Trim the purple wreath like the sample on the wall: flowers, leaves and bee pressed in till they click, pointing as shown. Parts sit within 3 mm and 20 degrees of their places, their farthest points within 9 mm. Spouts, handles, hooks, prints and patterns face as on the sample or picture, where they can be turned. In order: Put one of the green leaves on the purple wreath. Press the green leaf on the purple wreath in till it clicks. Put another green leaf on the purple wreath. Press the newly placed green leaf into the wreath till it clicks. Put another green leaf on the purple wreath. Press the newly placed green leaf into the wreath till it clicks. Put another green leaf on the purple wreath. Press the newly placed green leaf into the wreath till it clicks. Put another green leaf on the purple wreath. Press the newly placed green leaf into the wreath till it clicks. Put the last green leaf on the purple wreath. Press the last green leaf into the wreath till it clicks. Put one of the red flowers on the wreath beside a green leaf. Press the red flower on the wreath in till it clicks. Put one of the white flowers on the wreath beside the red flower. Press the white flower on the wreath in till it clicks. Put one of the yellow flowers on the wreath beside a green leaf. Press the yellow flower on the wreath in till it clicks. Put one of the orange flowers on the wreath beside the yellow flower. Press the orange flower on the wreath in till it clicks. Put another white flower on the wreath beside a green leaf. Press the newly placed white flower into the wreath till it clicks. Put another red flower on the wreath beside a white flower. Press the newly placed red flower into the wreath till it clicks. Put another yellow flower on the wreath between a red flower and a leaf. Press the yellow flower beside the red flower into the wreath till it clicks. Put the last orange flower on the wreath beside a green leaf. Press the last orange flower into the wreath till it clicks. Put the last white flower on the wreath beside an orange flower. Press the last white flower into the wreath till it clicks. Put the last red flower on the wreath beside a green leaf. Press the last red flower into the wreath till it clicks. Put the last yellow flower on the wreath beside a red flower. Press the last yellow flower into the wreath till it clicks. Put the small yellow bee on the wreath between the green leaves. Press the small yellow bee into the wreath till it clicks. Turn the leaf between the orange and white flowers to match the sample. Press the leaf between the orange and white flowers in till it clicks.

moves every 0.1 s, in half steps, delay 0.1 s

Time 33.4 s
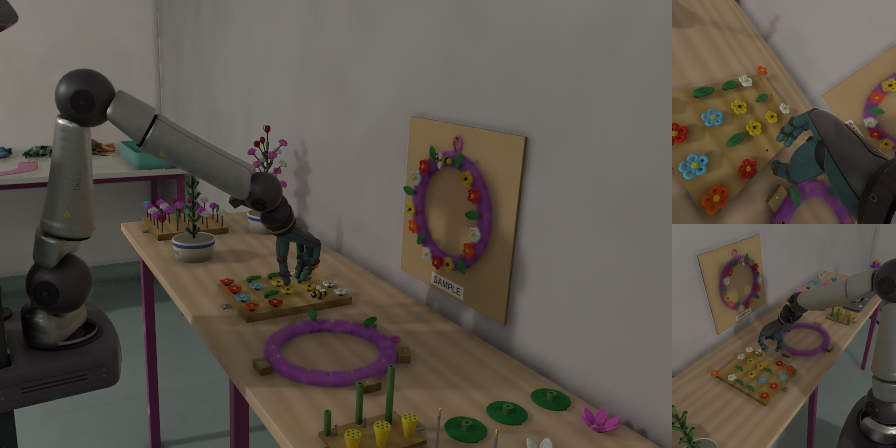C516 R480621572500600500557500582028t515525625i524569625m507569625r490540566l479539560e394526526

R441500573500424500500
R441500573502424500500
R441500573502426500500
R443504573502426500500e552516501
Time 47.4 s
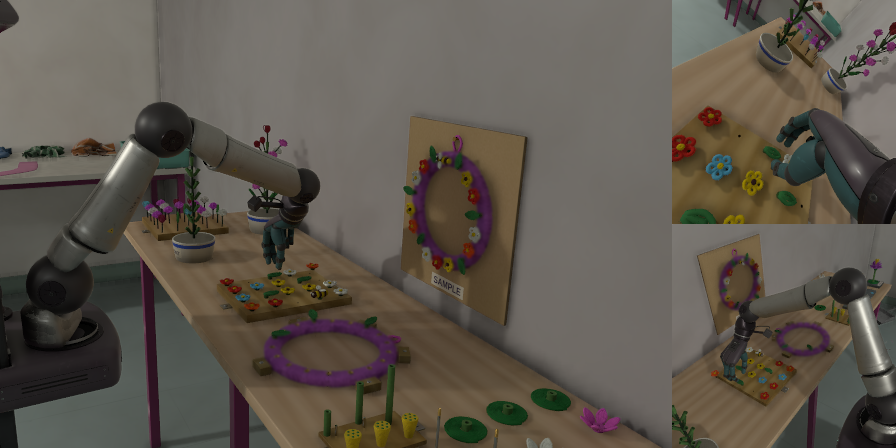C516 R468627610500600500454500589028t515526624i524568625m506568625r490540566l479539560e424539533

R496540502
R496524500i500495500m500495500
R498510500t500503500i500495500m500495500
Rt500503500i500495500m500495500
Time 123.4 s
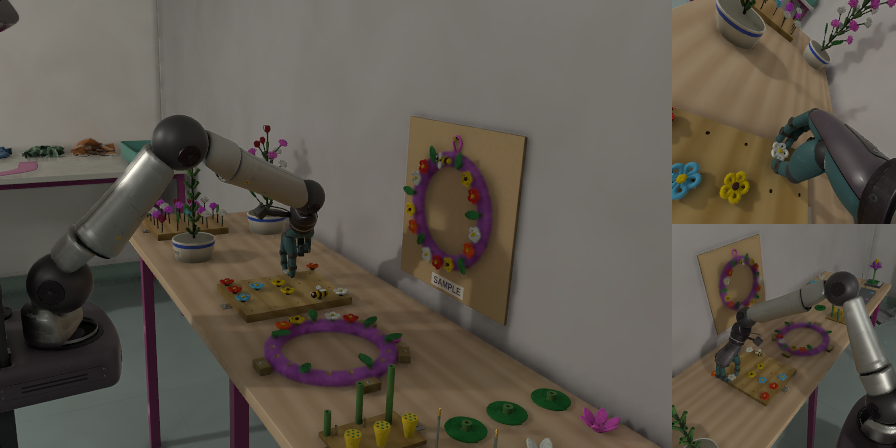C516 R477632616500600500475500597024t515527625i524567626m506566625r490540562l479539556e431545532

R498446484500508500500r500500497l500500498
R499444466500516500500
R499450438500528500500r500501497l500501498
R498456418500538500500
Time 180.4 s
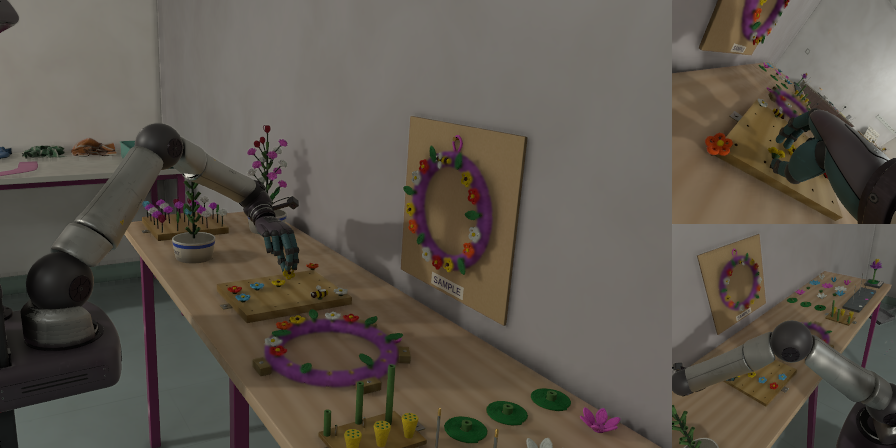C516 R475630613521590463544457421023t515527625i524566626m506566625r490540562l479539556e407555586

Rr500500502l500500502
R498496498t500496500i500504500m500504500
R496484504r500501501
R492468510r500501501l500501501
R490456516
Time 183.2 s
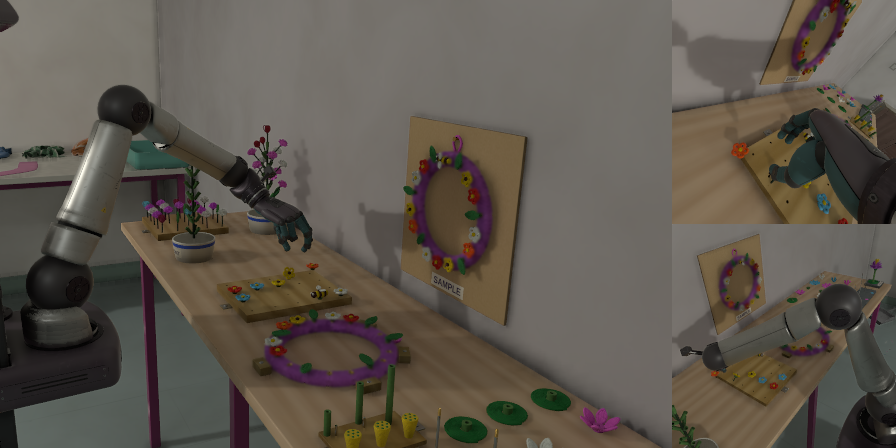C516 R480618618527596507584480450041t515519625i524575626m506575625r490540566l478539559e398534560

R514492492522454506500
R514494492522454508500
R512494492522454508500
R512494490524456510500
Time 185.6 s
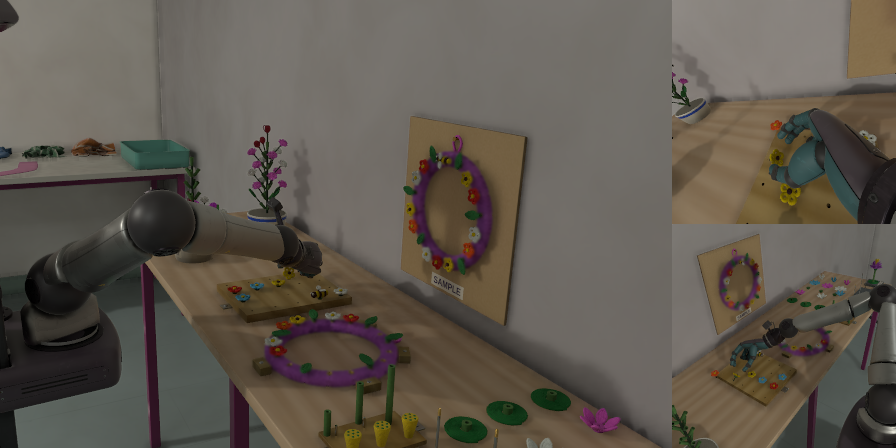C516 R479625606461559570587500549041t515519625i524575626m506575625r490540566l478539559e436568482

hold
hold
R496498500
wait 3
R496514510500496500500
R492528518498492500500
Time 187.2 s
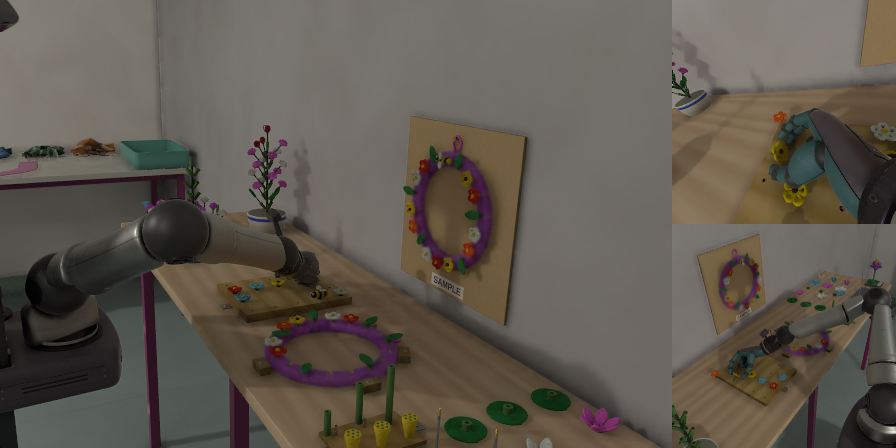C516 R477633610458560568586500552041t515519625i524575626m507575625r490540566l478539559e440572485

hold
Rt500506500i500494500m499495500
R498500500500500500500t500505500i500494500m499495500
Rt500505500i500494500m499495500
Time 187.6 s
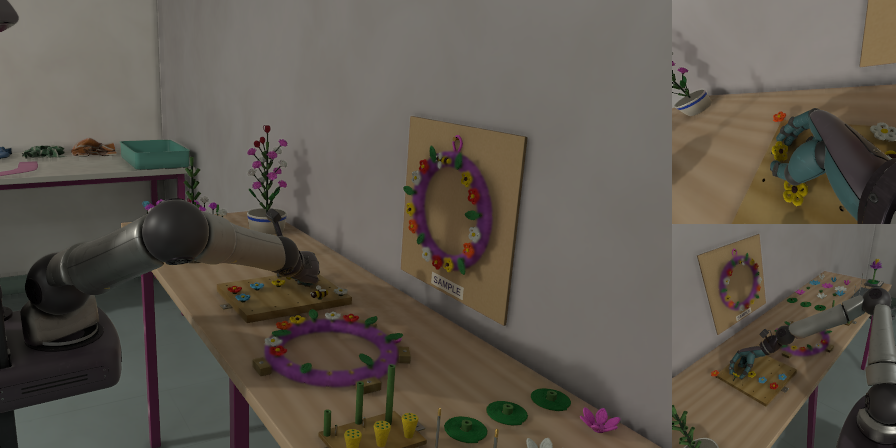C516 R477633610459560568586500552030t515525625i524569626m507571625r490540566l478539559e440572485

Rt500500499i500498500m500494500
R496502500m500494499
Rt500503499i499496499m500499499
Rt500509499i499494499m499499499r500500499l500500499
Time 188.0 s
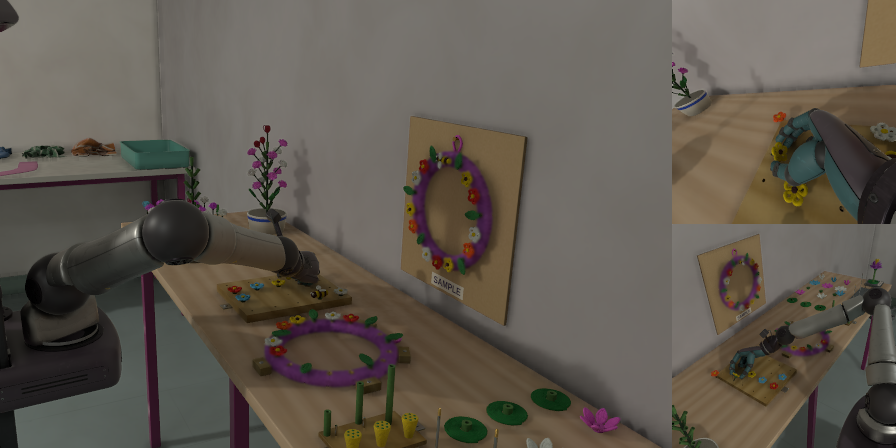C516 R477633610459560569586500552028t515524624i524567626m507566626r490540566l478539559e440572484

Rt501512498m499498499r500500497l501500497
hold
Rt501509498i499494498r500500497
Rr500500497l500500498
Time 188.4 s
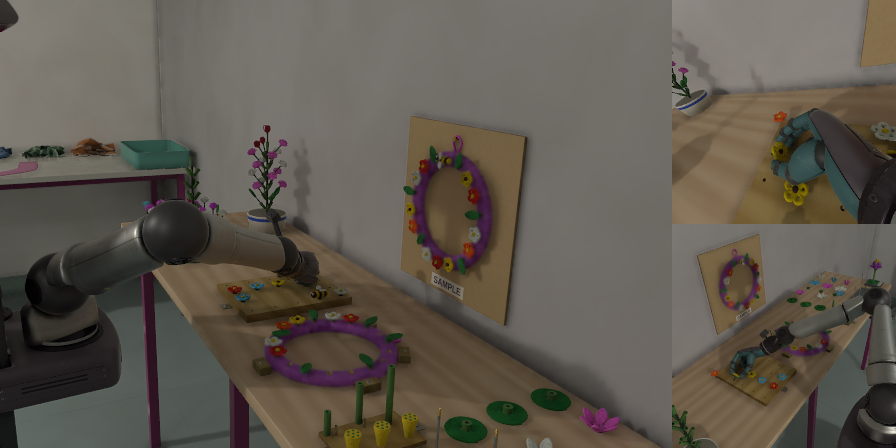C516 R477633610459560568586500552026t515526624i524566626m507567625r491540563l479539557e440572485

Rl500500498
Rr499500497l500500498
Rl500501498
hold
Rr500501498l500501498
hold
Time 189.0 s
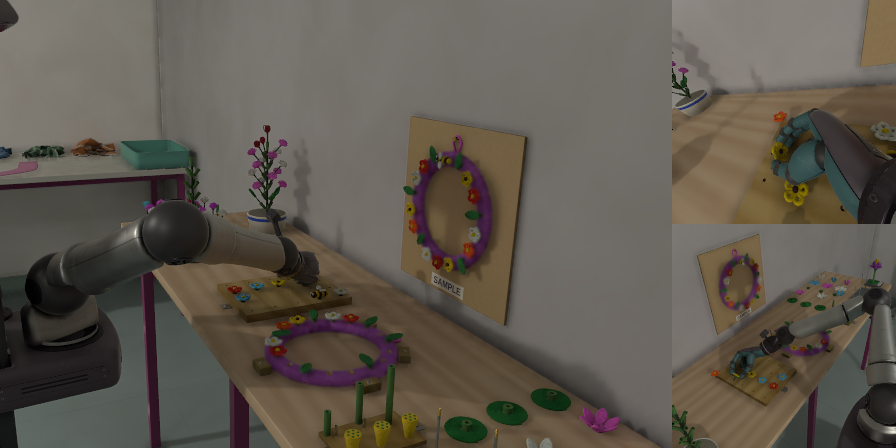C516 R477633610459560569586500552026t515526624i524566626m507567625r490541558l478540553e440572485

hold
Rr500502499l500501499
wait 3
R500494496
R502488494
R504482492
R504476492t500507499i499495499m500498500r500500501l501500501
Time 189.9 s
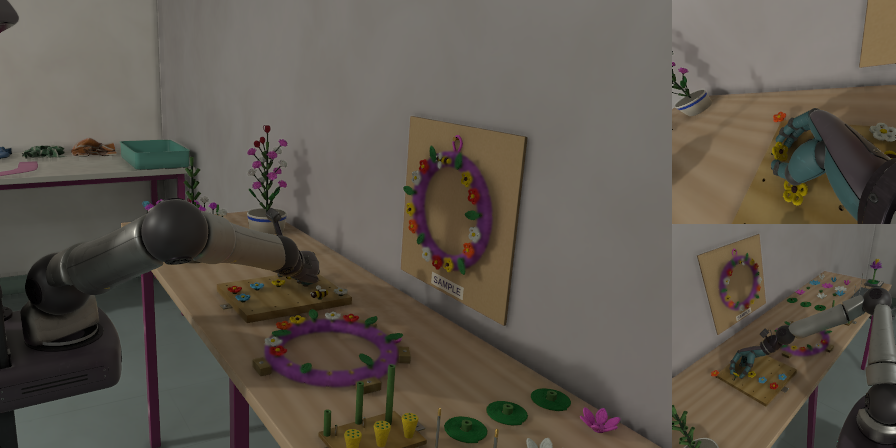C516 R477632610459560568586500552026t515526624i524566626m506567625r490543557l478541552e440572484

R502464494r500499502l501499501
R500454494l501499502
R500454480496500498500t501507499
R501462458492500494500
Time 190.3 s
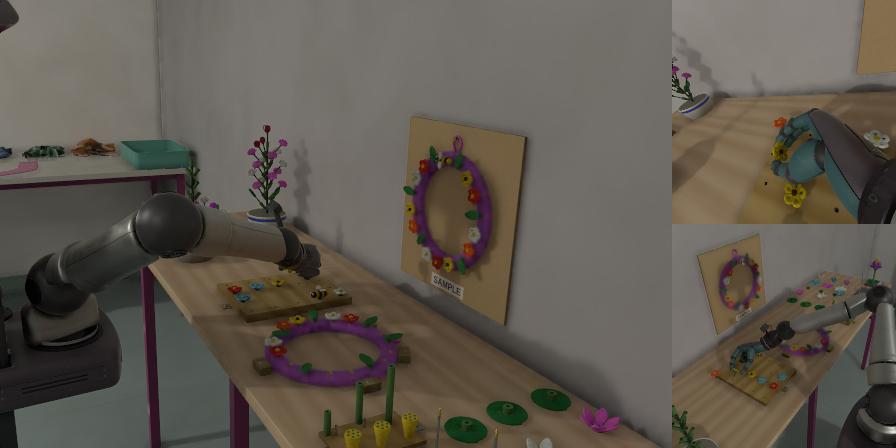C516 R477627609459560568586500552026t514526625i524566626m506567626r490542559l479541553e438569484

R503466428486498490500
R504466404480496488500
R504464384474496485500
R504464372472494483500
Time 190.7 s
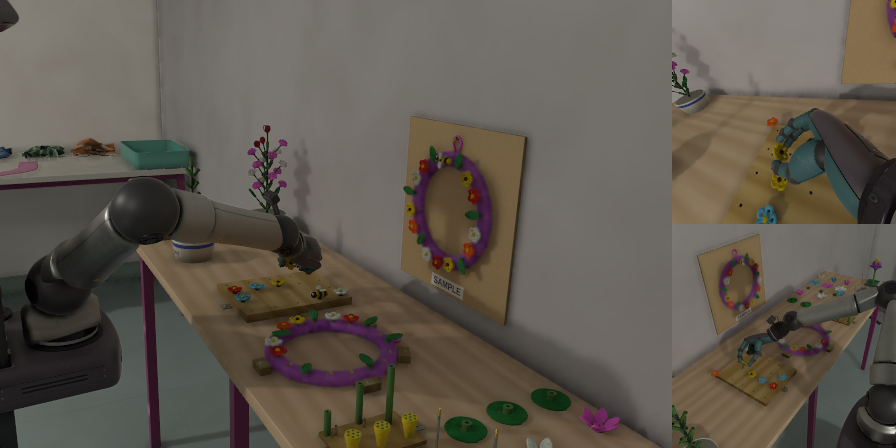C516 R478621598461567563585500552025t514526625i524565626m506568626r490542559l479541554e430563480

R505468364470494481500t502508498m500497498
R505472362470492481500t502509498m500496498
R505478362470492481500i500495499r500500499l500500499e417478460
R505482360470490479500r500501499
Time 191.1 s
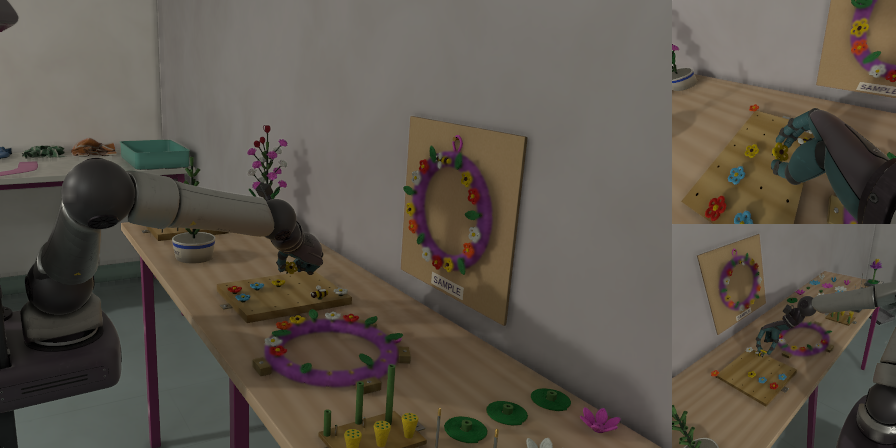C516 R480617576467580551584500555025t515526625i524565626m506567625r490542559l479541554e416555474

R505488360470490479500l500501499
R505492360470488479500r500501499
R505498360470488479500
R505502362472486479500
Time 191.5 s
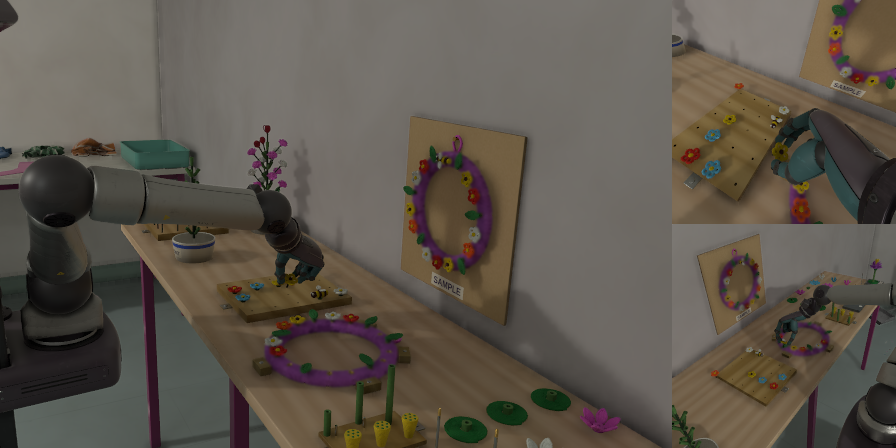C516 R481616554474590536580499559025t515526625i525565626m506567625r490543558l478541553e404553468

R505508362472486477500t501506499i499496499m500498500
R505512362472484477500r500499501l500499501
R505516362472484477500e451524465
R505522364474484477500m500497499e455530465
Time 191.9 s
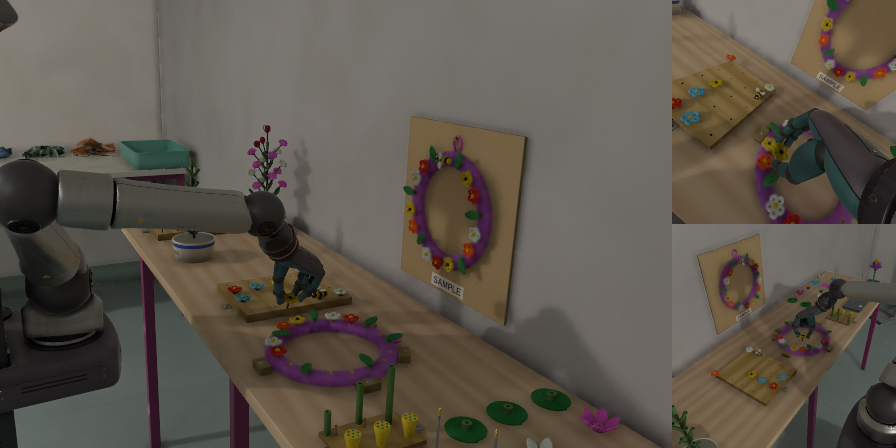C516 R482617531484597520575499566025t515526625i524565626m506568626r490542558l478541553e394555463

R504524378476486480500e459530467
R502526392478486482500e462488501
R502524408482486484500e469436549
R502520420484488486500e477418570
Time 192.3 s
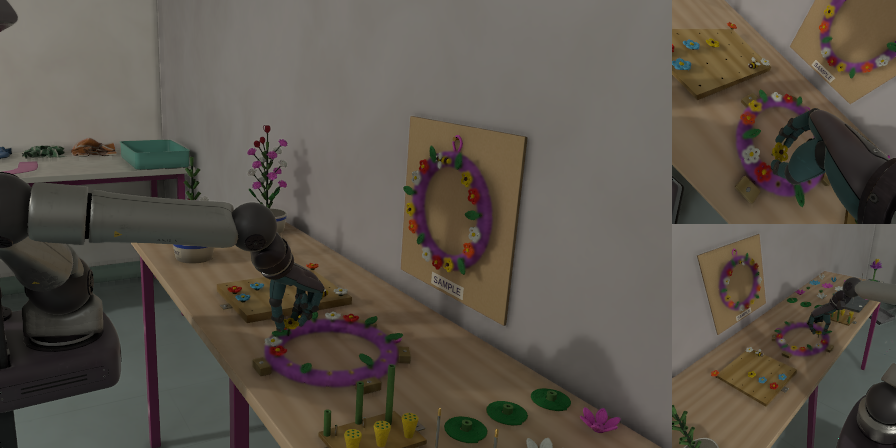C516 R483621511493600507570500572025t515526625i524565626m506567625r490542559l478540553e388559459

R501514436488492488500e485434562
R503508458492496490500e491464536
hold
hold
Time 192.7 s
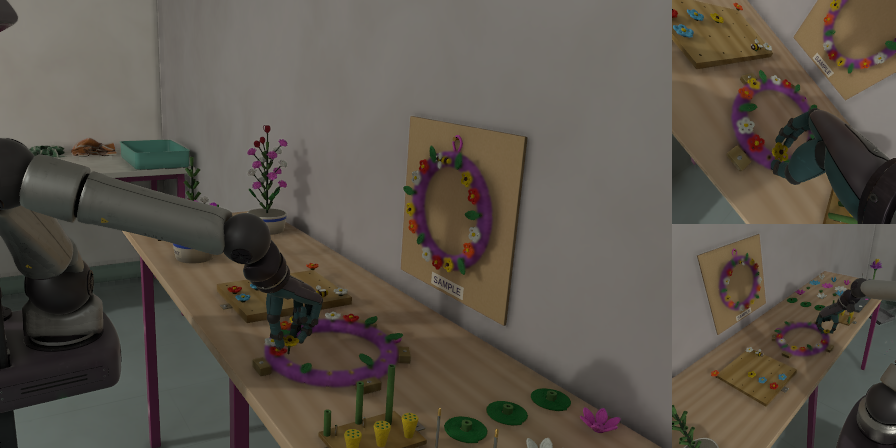C516 R484624502500600501567500575025t515526625i524565626m506567625r490542559l478540553e385548468

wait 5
R500500504
hold
hold
hold
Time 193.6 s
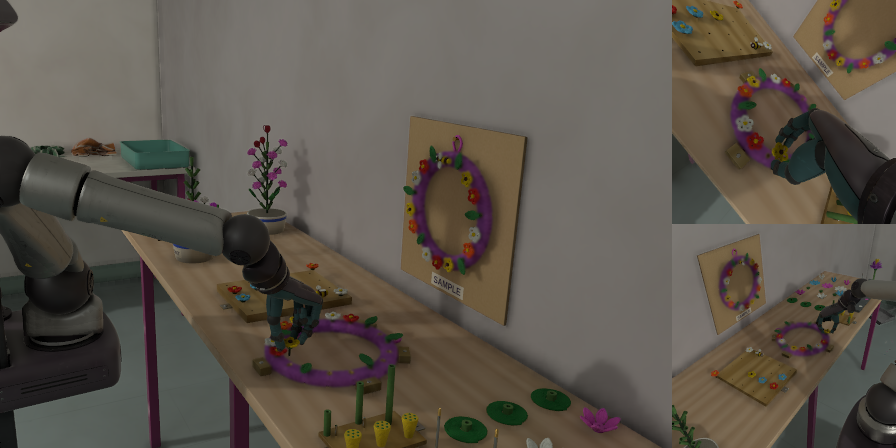C516 R484624501500600500566500575025t515526625i524565626m506567625r490542559l478540553e384547468

R500508500
R502518500
R502526500
R500526502
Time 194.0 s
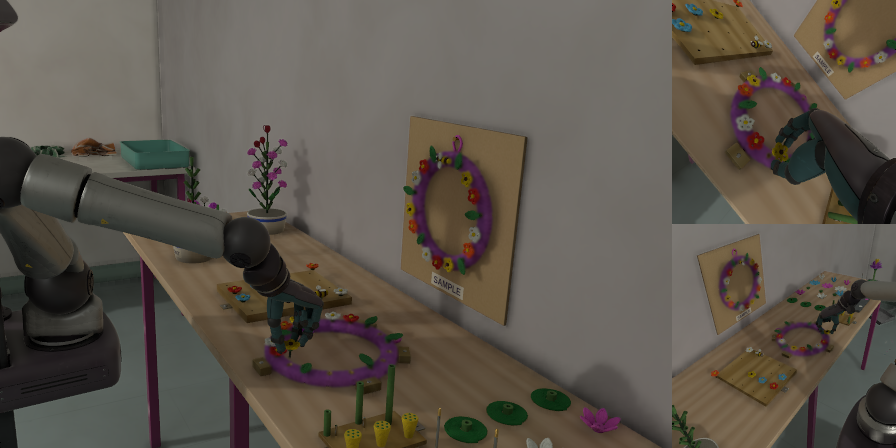C516 R484625501500600500567500575025t515526625i524565626m506567625r490542559l478540553e385548468

R500524500
R498522500
R498516500
hold
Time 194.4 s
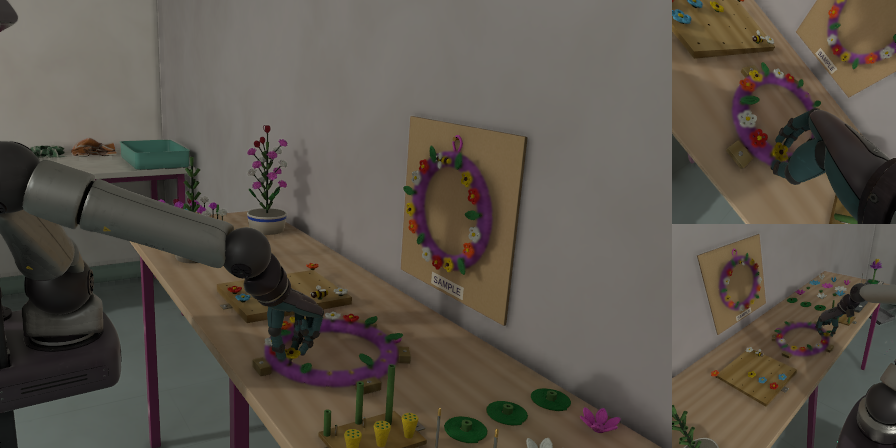C516 R485629501500600500566500575025t515526625i524565626m506567625r490542559l478540553e386549467

hold
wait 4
R500498500
hold
hold
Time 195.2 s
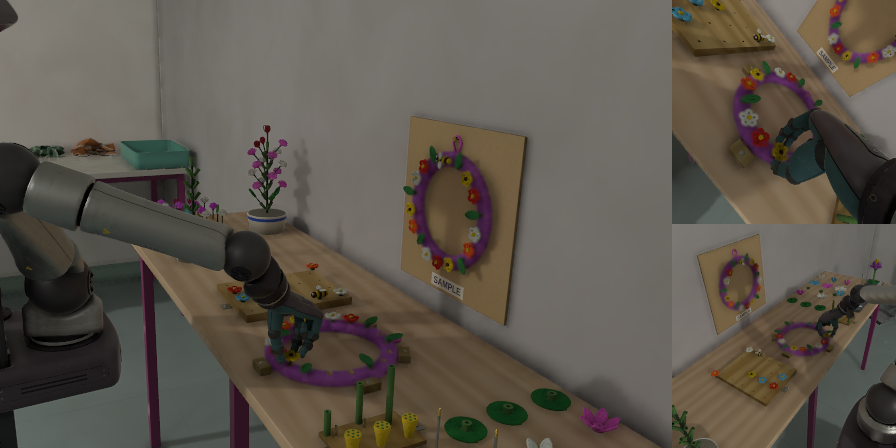C516 R485630501500600500566500575025t515526625i524565626m506567625r490542559l478540553e386549467

hold
R498504500
R498508500t500505499i499497499m500498499r500500501
R498512500t500502500i500499500m500499500r500500501
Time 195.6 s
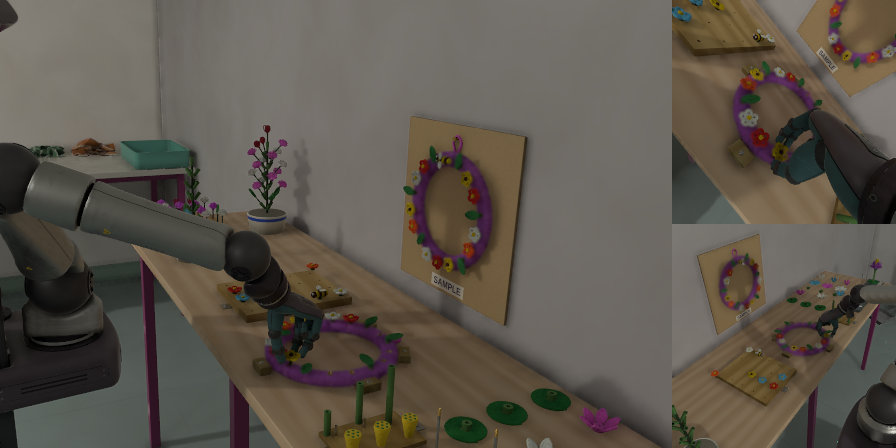C516 R485630501500600500566500575025t515526625i524565626m506567625r490542559l478540553e386549467

R500510502t500499500i500501500m500501500r500500499
Rt500497500i500503500m500503500r500500499
Rt500495500i500505500m500506500
R498496500t500495500i500507500r500499503l500499502
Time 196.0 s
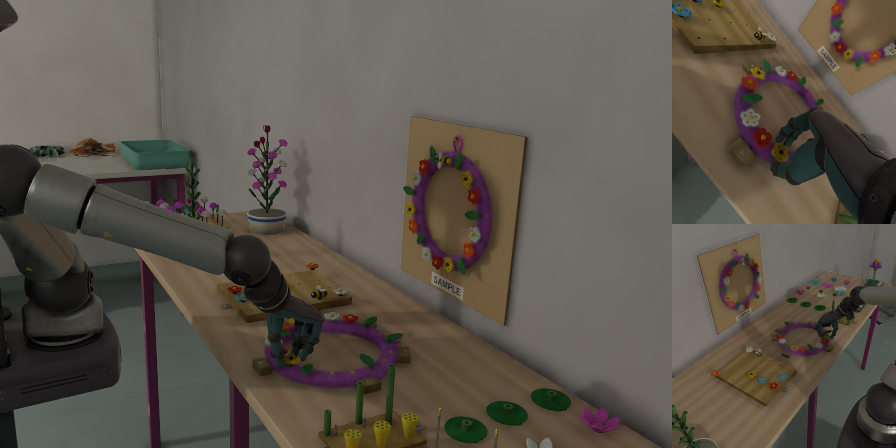C516 R485632501500600500566500575030t515523625i524567626m506569625r490542559l478540553e387550466

R498490500t500498500i500505500m500502500r500499505l501499504
R498480500
R500474502i499500500r500500504l501500504
R500478502l500500502
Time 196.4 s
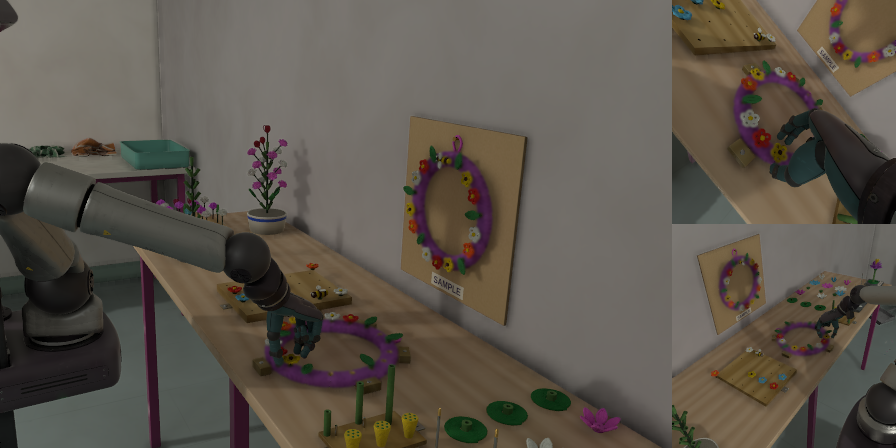C516 R485630501500600500566500575037t515520625i524573626m506573625r490541563l479539557e387550466

Rl500500502
Rr500500501
hold
hold
R512498514
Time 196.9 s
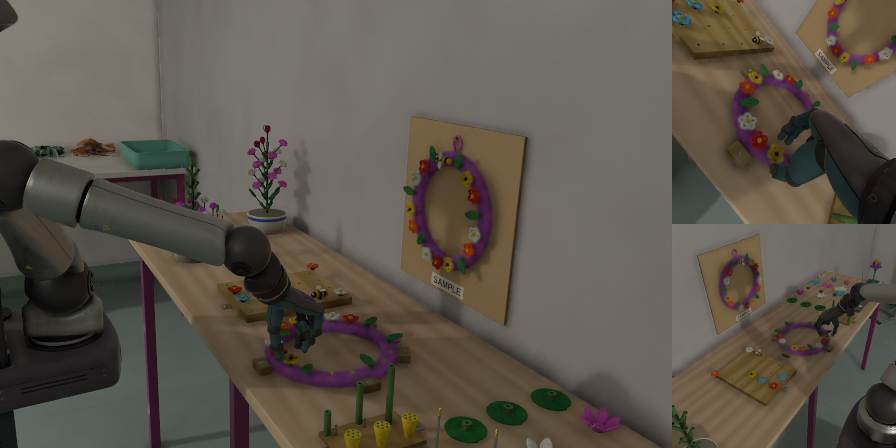C516 R485628501500600500566500575037t515521625i523573626m506572625r490541566l479539559e386549467

R523496526
R527498531
R523504526
R514514514
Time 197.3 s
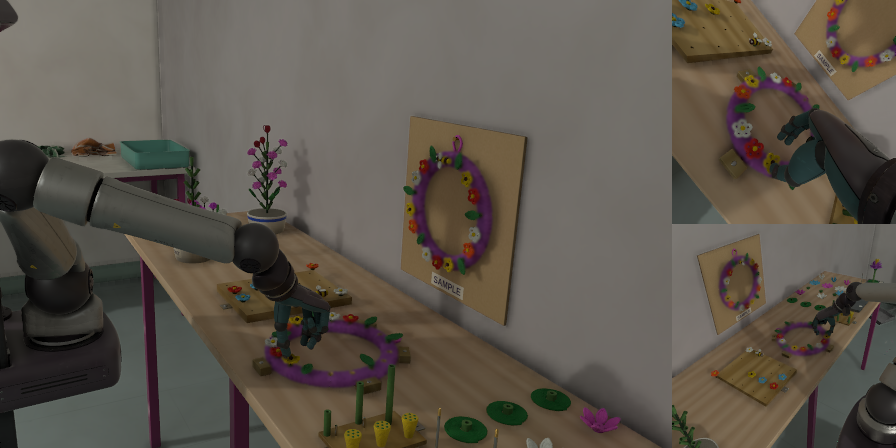C516 R488628505500600500566500575037t515521625i523573626m506572625r490541566l479539560e389548468

R506522508
R502528504
R500534502t500502500
R498534500t500504499
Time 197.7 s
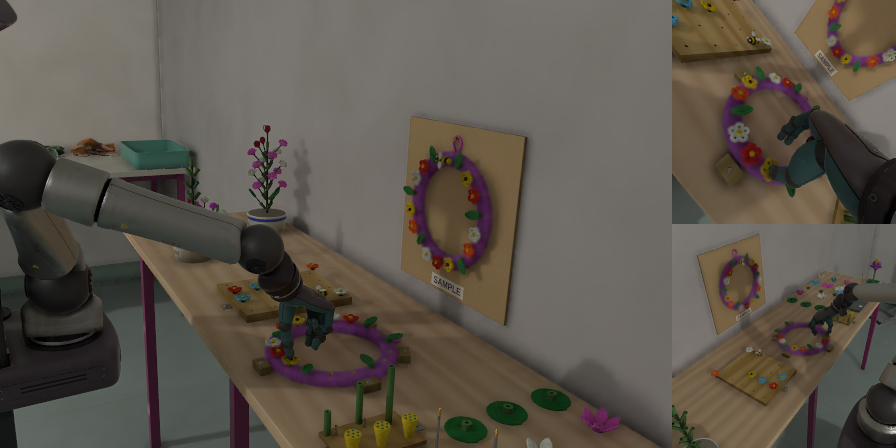C516 R489629506500600500567500575039t515518625i523573626m506572625r490541566l479539560e392549469

R498534500
Rt500505500
Rt500506500
R498532500
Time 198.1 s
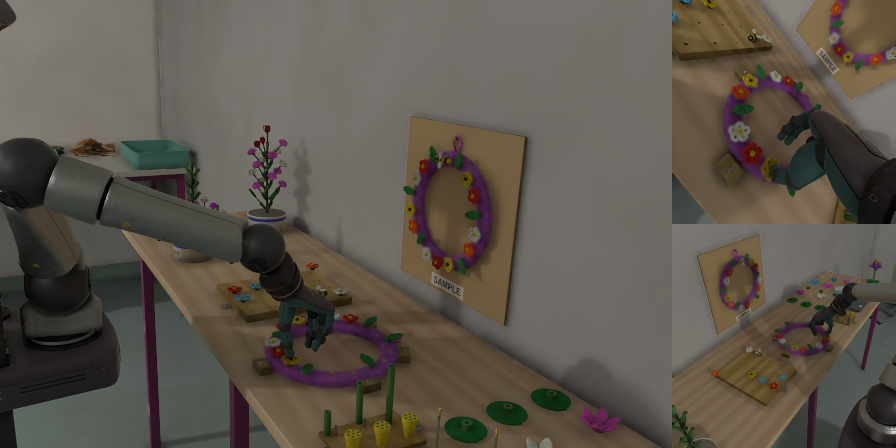C516 R489629506499600498567502574039t515518624i523573626m506572625r490541566l479539560e393548469

Rt500507501
R498528500t500508501
R498514500
R498496500t501508501
R500480500t501508500
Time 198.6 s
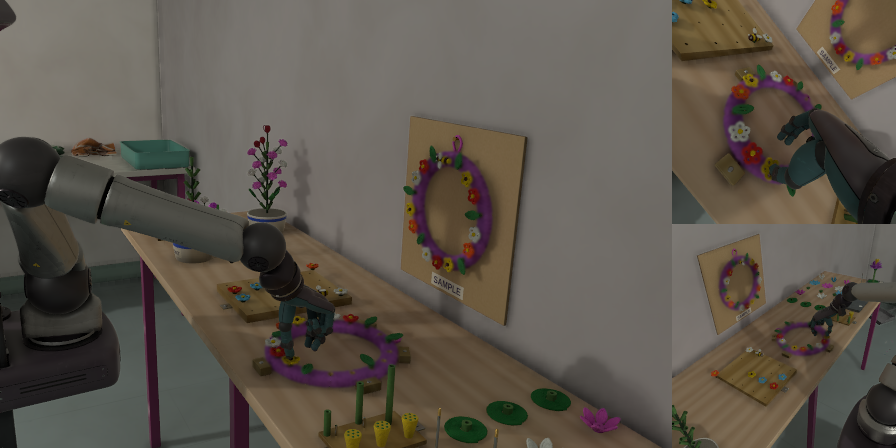C516 R489629506499600498567503574038t515519624i523573626m506572625r490541566l479539560e393548470

R500468504t501507500i500501500m500501500
R500460520504496498500t500501500
R499462538502492498500t500496500
R499468566500486500500t500494500
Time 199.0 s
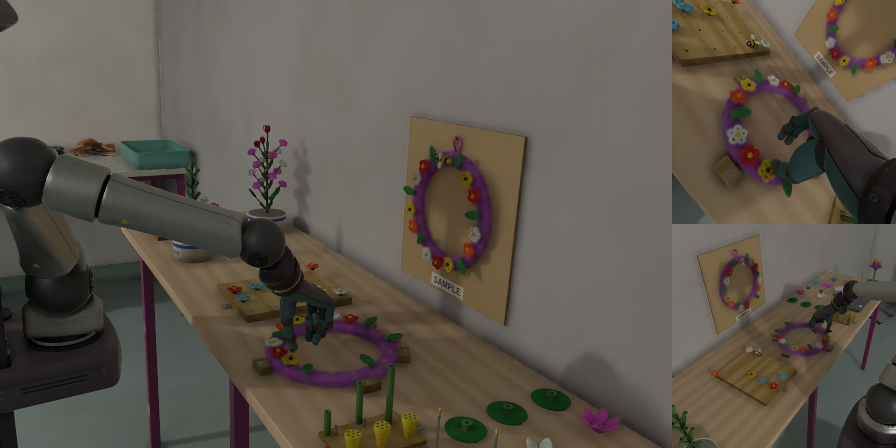C516 R489627506500600500566500575032t515526625i523573626m506573625r490541566l479539560e391547470

R500476592500480500500
R500482618500476500500
R501488636500472500500
R501494646500470500500
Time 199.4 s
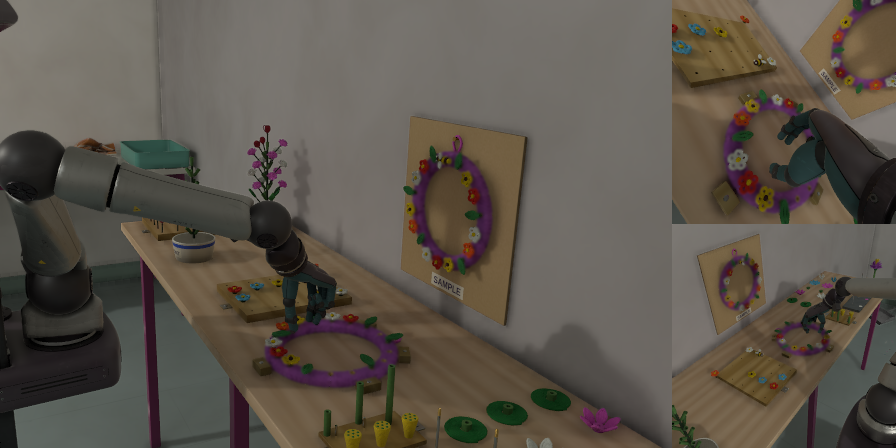C516 R489622519500600500559500581038t515520625i523574626m507573625r490541566l479539560e394545473

R501498650500470500500e569504529
R499500652502470500500
R499500652502470498500
R499498652502468498500
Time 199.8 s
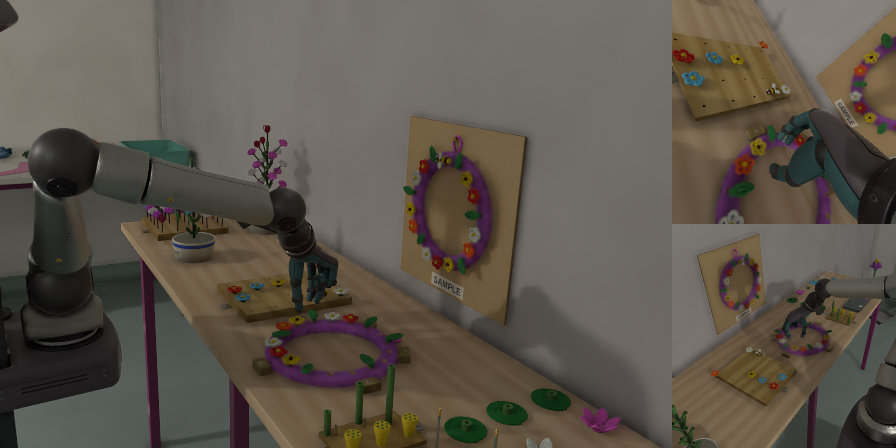C516 R490621542499600500545501589038t515520625i523574626m507573625r490541566l479539560e405545478

R501498652500468498500
R499498650500468500500
R501500650500470500500
R499500650500470500500
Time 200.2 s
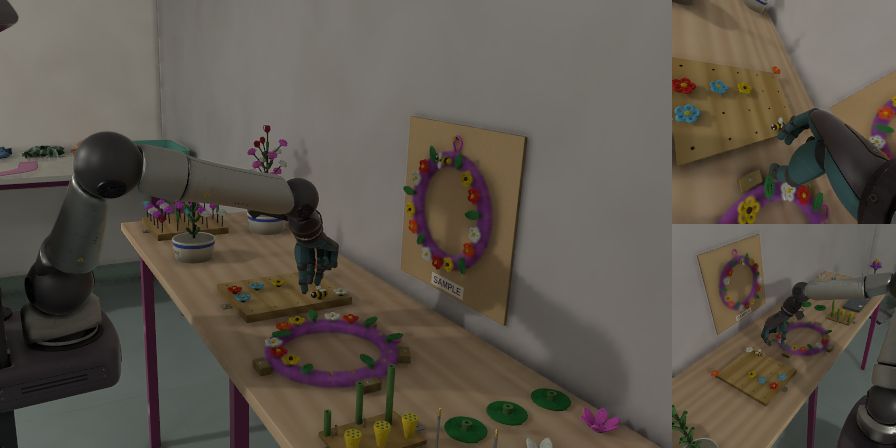C516 R490621565500600500529500596038t515520625i523574626m507573625r490541566l479539560e418547486

R499500652500470500500
R499498652502470498500
R499500652502470498500
R499502650502470498500
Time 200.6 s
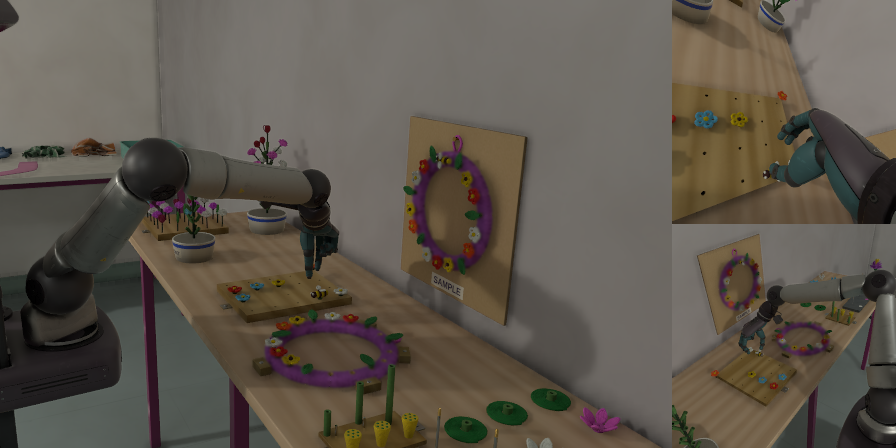C516 R491621589499600500513500599038t515520625i523574626m507573625r490541566l479539560e431551499

R499504648500470500500
R499508638500470500500e568556607
R498510626500474500500e558556601
R498512602500478498500
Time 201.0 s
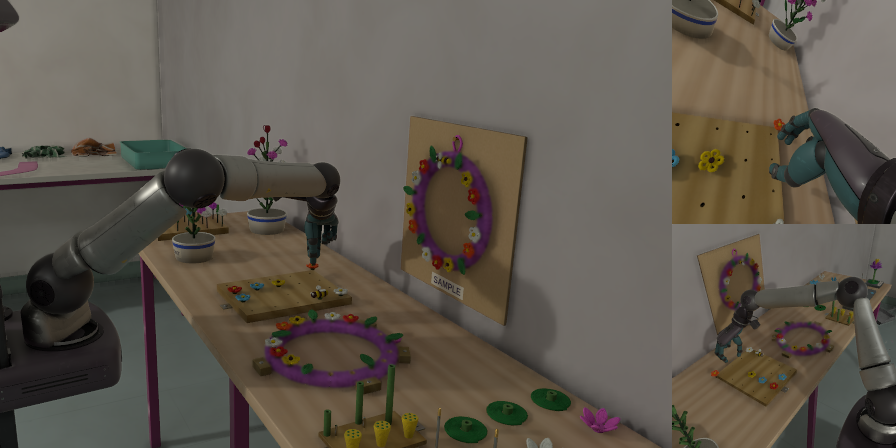C516 R491622612499600500497500600038t515520625i523574626m507573625r490541566l479539560e443558515

R498512578500484498500
R499510548
hold
R500500508502498500500
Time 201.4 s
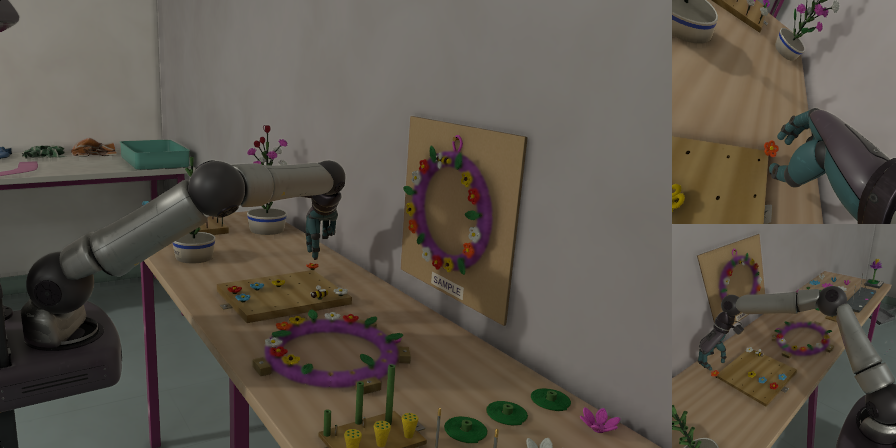C516 R491624627500600499486501599038t515520625i523574626m507573625r490541566l479539560e449564527

hold
R498498500
hold
hold
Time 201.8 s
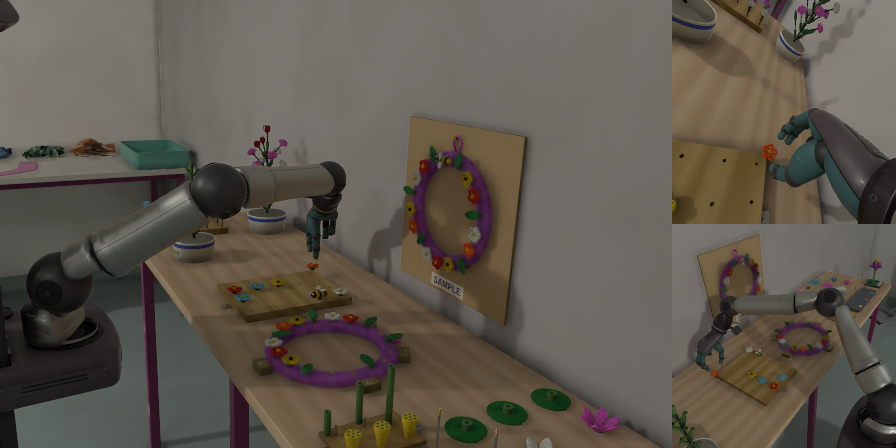C516 R491624628500600500485500599038t515520625i523574626m507573625r490541566l479539560e449565528

hold
hold
R498498496
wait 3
R496518504
R494536508500502500500
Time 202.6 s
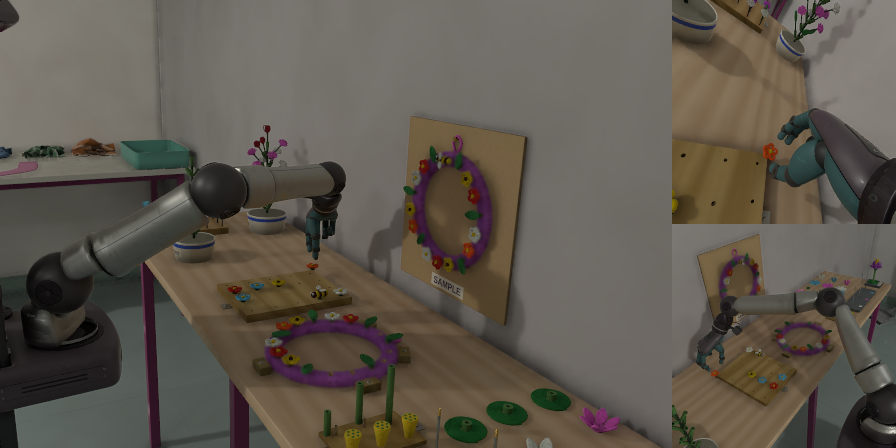C516 R491624628500600500485500599038t515520625i523574626m507573625r490541566l479539560e449565528

R494552508
R496552506t500507500i500493500m500495500
R496540502
R498524500t500507500i500493500m500495500
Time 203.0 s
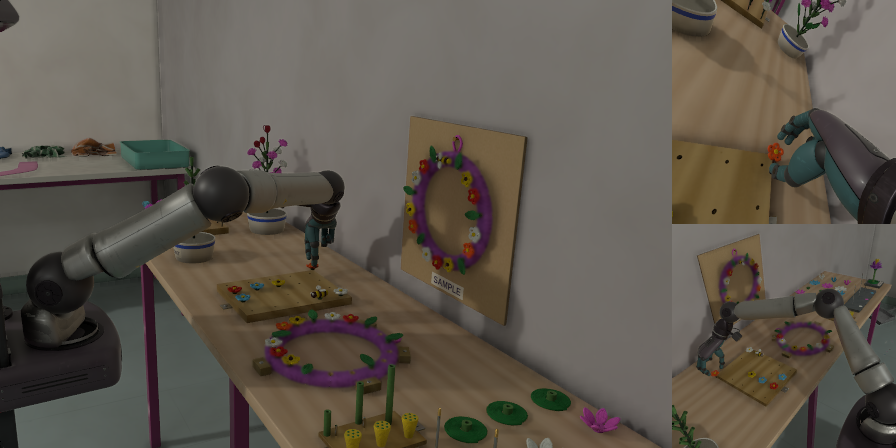C516 R490630629500600500486500599036t515521625i523572626m507573625r490541566l479539560e450567528

Rt500506500i500495500m500495500
Rt500502499i500497499m500499499
Rt500507498i500496499m500497499r500500499l500500499
Rt501511497i499494498m500495498r500500497l500500497
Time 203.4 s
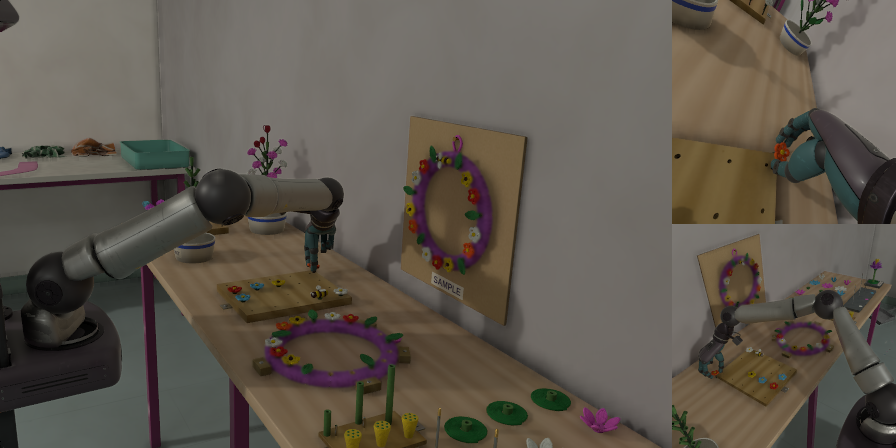C516 R490633629500600500486500599026t515526625i524566626m507568626r490541566l479539560e451568528

Rt501512497l501500497
Rt501512497i499493498m499494498r499500497
R498490498r499500497l501501498
R498480498l500500498
